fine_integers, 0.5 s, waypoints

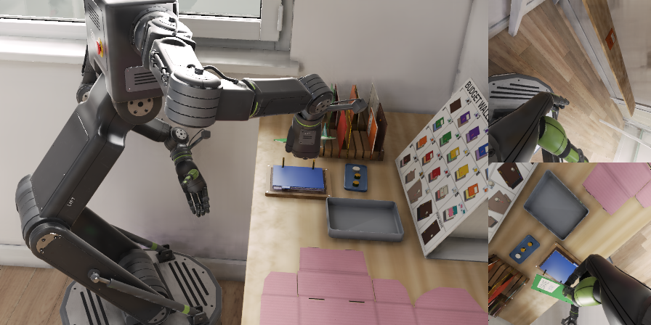R 335 -359 944, 38 82 -42, -19 -38 -91, 0, tips 15 41 124, 16 54 125, 6 45 63, -10 43 56, -22 42 51. L 175 -23 607, -40 -91 -8, -52 15 84, 96, tips 15 12 123, 21 -106 124, 4 -106 125, -13 -107 122, -28 -104 102. Base. Camera -338 -1427 1616, 37 78 -51, 91 -41 3
33513,-35930,94431,-19664,4476,-2669,0,1457,4122,12441,1624,5416,12545,639,4467,6323,-976,4258,5584,-2203,4183,5057,17479,-2335,60747,14563,-7776,1229,9600,1502,1197,12309,2111,-10565,12424,399,-10619,12530,-1255,-10691,12154,-2815,-10436,10223,0,0,0

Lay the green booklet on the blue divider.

30928,-38382,87790,-17169,6368,-4145,0,1637,5352,11979,1835,4204,12058,636,4468,6315,-985,4274,5573,-2139,4105,5115,17542,-2332,60714,14555,-7767,1223,9600,1502,1196,12309,2111,-10564,12424,399,-10617,12530,-1256,-10692,12153,-2816,-10435,10223,62,42,-4
